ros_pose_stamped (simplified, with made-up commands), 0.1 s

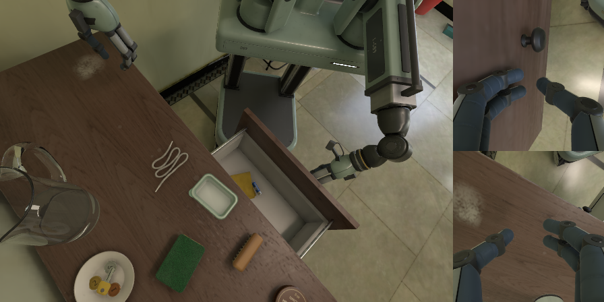R 355 -529 336, 0 2 -100, 26 97 2, 36, tips 0 -27 146, 12 26 146, -12 26 146. L 532 46 118, 15 -53 -84, -61 61 -50, 13, tips 0 19 145, 12 -14 146, -12 -10 145. Camera 726 -296 759, -37 10 -92, -7 99 14
right_pose: {position: {x: 0.3554, y: -0.5286, z: 0.3361}, orientation: {x: 0.131, y: 0.991, z: 0.011, w: 0.000}}
right_gripper: {position: 0.0362}
right_thumb: {thumb_x: 0.0000, thumb_y: -0.0274, thumb_z: 0.1457}
right_index: {index_x: 0.0115, index_y: 0.0259, index_z: 0.1464}
right_middle: {middle_x: -0.0115, middle_y: 0.0259, middle_z: 0.1464}
left_pose: {position: {x: 0.5319, y: 0.0464, z: 0.1183}, orientation: {x: 0.334, y: -0.898, z: 0.285, w: 0.021}}
left_gripper: {position: 0.0134}
left_thumb: {thumb_x: 0.0000, thumb_y: 0.0186, thumb_z: 0.1454}
left_index: {index_x: 0.0115, index_y: -0.0138, index_z: 0.1458}
left_middle: {middle_x: -0.0115, middle_y: -0.0099, middle_z: 0.1446}

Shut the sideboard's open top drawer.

right_pose: {position: {x: 0.3560, y: -0.5294, z: 0.3355}, orientation: {x: 0.131, y: 0.991, z: 0.011, w: 0.000}}
right_gripper: {position: 0.0363}
right_thumb: {thumb_x: 0.0000, thumb_y: -0.0273, thumb_z: 0.1450}
right_index: {index_x: 0.0115, index_y: 0.0261, index_z: 0.1464}
right_middle: {middle_x: -0.0115, middle_y: 0.0261, middle_z: 0.1465}
left_pose: {position: {x: 0.5622, y: 0.0164, z: 0.1169}, orientation: {x: 0.335, y: -0.898, z: 0.284, w: 0.021}}
left_gripper: {position: 0.0211}
left_thumb: {thumb_x: 0.0000, thumb_y: 0.0187, thumb_z: 0.1453}
left_index: {index_x: 0.0115, index_y: -0.0181, index_z: 0.1469}
left_middle: {middle_x: -0.0115, middle_y: -0.0209, middle_z: 0.1466}
